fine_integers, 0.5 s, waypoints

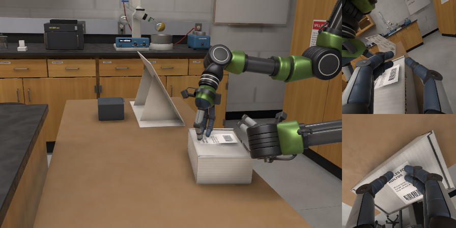R 557 -64 101, 3 0 -100, -36 -93 -1, 22, tips 0 -21 146, 12 19 147, -12 19 147. L 416 -38 142, 25 -97 0, -81 -20 -55, 23, tips 0 21 146, 12 -19 147, -12 -19 146. Base. Camera 570 940 464, 8 -95 -29, -99 -10 3
55702,-6361,10092,-30859,5705,-533,2230,0,-2054,14596,1151,1904,14652,-1151,1866,14701,41551,-3841,14184,11154,-15691,17902,2308,0,2090,14576,1151,-1939,14658,-1152,-1915,14624,0,0,0

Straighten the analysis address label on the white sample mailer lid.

53508,-6355,11257,-31281,3158,-506,3044,0,-2433,14569,1151,2239,14651,-1152,2266,14616,41783,6681,15742,10528,-19499,19931,3933,0,2908,14567,1151,-2790,14655,-1151,-2762,14619,0,20,3
